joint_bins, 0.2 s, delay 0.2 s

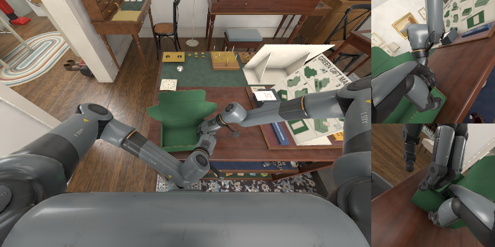R joints 74 58 -121 94 -21 23 73, 439 -114 819, -1 -1 -100, -6 100 -1, 4, tips 17 43 121, 25 63 123, 6 65 123, -14 65 121. L joints 60 26 -111 119 -10 -81 110, 354 -110 885, 24 -11 -96, -88 39 -27, 41, tips 17 -18 123, 26 -75 124, 6 -75 124, -15 -76 121. Torso joints 723. Base. Head 0 58. Camera 118 -1 1468, 53 0 -85, 0 -100 0

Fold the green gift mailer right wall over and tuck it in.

128 128 128 128 128 128 128 0 128 128 128 128 128 128 128 128 128 128 128 128 126 127 126 123 126 131 129 108 128 128 128 128 128 128 128 128 128 128 128 128 128 128 128 128 128 128
